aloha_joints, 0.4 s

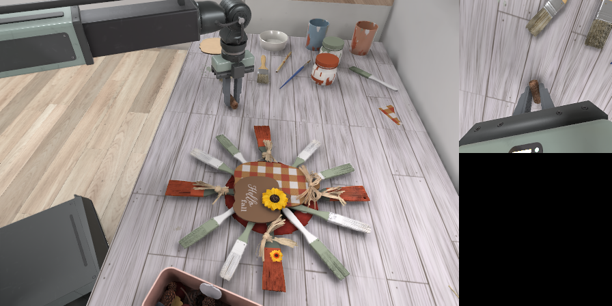R joints 10 224 0 -90 88, 780 -132 778, -1 -1 -100, 99 -15 -1, 19. Torso joints 534. Camera 361 -790 1350, 37 59 -72, 85 -52 2
[0.177, 0.224, -0.007, -1.577, 1.543, 0.18, 0.534]

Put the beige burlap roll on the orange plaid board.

[0.177, 0.224, -0.007, -1.577, 1.544, 0.14, 0.540]
